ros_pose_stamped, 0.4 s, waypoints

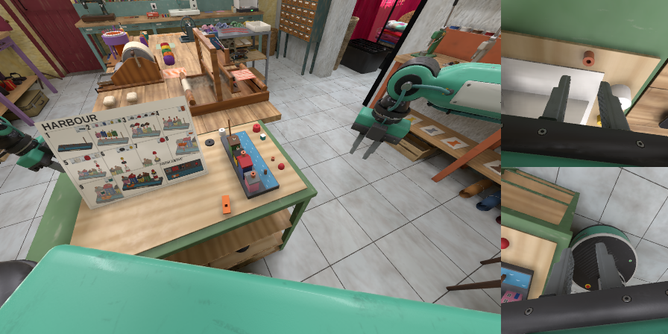R 532 -266 202, 0 1 -100, -48 -88 -1, 27. L 434 710 83, 17 -29 -94, 87 50 0, 33. Base. Camera 131 12 556, 64 9 -76, 14 -99 0
right_pose: {position: {x: 0.5318, y: -0.2656, z: 0.2019}, orientation: {x: -0.968, y: 0.249, z: 0.003, w: 0.007}}
right_gripper: {position: 0.0269}
left_pose: {position: {x: 0.4342, y: 0.7105, z: 0.0830}, orientation: {x: 0.495, y: 0.852, z: -0.084, w: 0.147}}
left_gripper: {position: 0.0333}
base: {forward: 0.0000, left: 0.0000, turn_left: 0.000}

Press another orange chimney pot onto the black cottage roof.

right_pose: {position: {x: 0.5314, y: -0.2656, z: 0.2022}, orientation: {x: -0.968, y: 0.249, z: 0.004, w: 0.007}}
left_pose: {position: {x: 0.4355, y: 0.7107, z: 0.0629}, orientation: {x: 0.476, y: 0.862, z: -0.082, w: 0.155}}
